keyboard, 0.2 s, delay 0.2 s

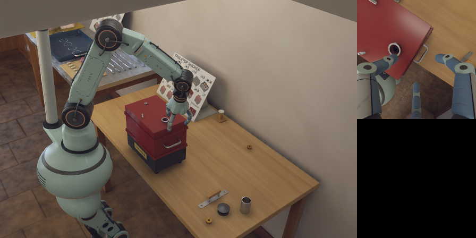R 2 980 1359, -14 97 20, 57 24 -79, 88, tips 0 -51 147, 45 26 147, -45 26 147. Base. Camera 1301, 1 58 82, 100 -2 0

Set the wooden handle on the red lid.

> d37 f28 s35 k2 l2 x25 thumb 0 8 0 index -3 -1 0
